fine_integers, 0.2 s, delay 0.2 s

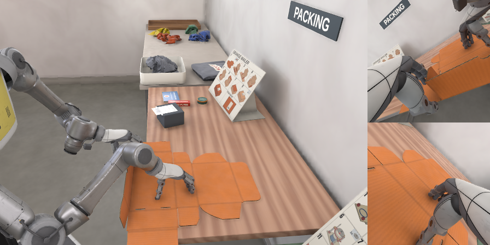R 669 -50 15, 4 0 -100, 97 25 4, 104, tips 9 -10 133, 25 112 135, 6 112 135, -11 113 131. L 510 133 48, 39 2 -92, -90 -18 -39, 50, tips 13 -17 134, 25 -83 135, 6 -85 135, -11 -85 131. Base. Camera 635 -820 756, 8 86 -51, 100 -8 1
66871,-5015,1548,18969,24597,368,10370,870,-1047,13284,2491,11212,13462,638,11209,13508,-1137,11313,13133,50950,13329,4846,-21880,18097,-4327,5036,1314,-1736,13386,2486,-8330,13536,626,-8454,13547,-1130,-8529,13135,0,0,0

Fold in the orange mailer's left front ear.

66781,-5133,-760,19172,24624,389,9169,1115,714,13667,2491,11221,13493,642,11337,13714,-1140,11305,13136,50939,10337,5069,-22543,18181,-3658,632,1587,-5070,12567,2325,-6547,13214,626,-7493,13346,-1127,-7765,13139,9,-4,-2
